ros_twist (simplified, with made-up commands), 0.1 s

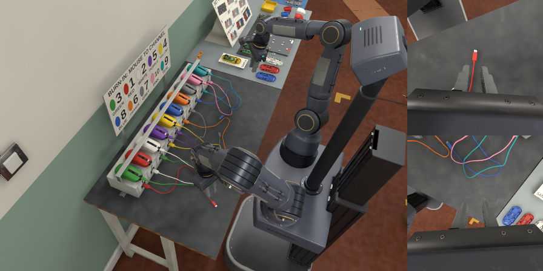R 386 -417 237, 7 5 -100, 59 -81 0, 26. L 334 197 82, -21 9 -97, 41 91 0, 22. Base. Camera 147 739 1187, 24 -57 -79, -91 -41 2

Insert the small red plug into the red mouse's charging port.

right_twist: {linear: {x: 0.000, y: 0.000, z: 0.000}, angular: {x: 0.00, y: 0.00, z: 0.00}}
right_gripper: {position: 0.026}
left_twist: {linear: {x: -0.007, y: -0.002, z: -0.012}, angular: {x: 0.00, y: 0.00, z: 0.00}}
left_gripper: {position: 0.022}
cmd_vel: {linear: {x: 0.000, y: 0.000}, angular: {z: 0.00}}
